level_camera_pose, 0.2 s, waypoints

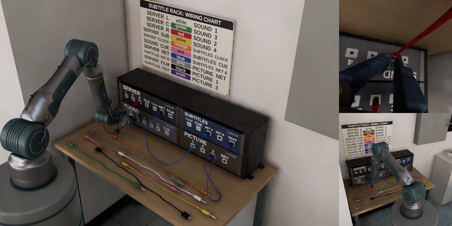R -210 1102 1750, 39 54 75, -83 -16 54, 12. Base. Camera 1170, 0 52 85, 100 1 0
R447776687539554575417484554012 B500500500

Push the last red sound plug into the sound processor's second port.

R449775689539553575417484554008
